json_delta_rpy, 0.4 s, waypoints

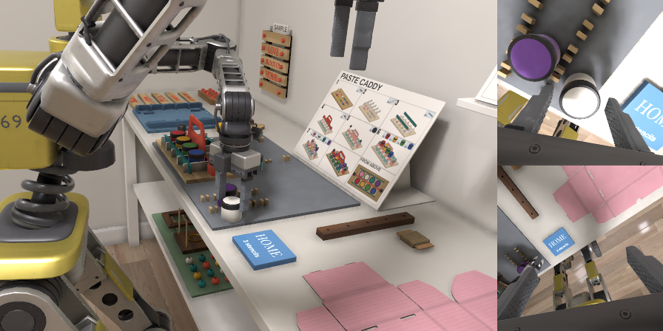R 420 -200 408, 0 0 -100, -19 -98 0, 110. L 318 58 55, 0 0 -100, 52 -86 0, 65. Base. Camera 131 -798 487, 23 90 -37, 97 -23 6

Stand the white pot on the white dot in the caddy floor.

{"left": {"position": {"x": 0.0, "y": 0.0, "z": -3.0}, "grip": 0.41}, "base": {"forward": -0.2, "left": 0.0, "turn_left": 0.0}}
